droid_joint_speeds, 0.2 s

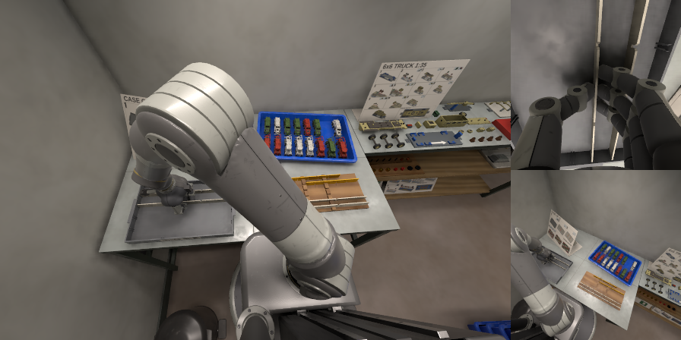R joints -60 31 -2 114 -18 37 56, 350 416 35, 11 0 -99, 99 -1 11, 0, tips 0 -12 176, 30 10 178, 0 10 178, -30 10 178. Torso joints 695. Base. Head -5 57. Camera 9 151 770, 54 -4 -84, -8 -100 0

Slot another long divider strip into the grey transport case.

[0.00, 0.00, 0.00, 0.00, 0.00, 0.00, 0.00, 1.00, 0.000, -0.039, 0.014, 0.000, 0.022, 0.005, 0.000, 0.023, 0.008, 0.000, 0.024, 0.008, 0.000, 0.000, 0.000, 0.00, 0.00, 0.00]
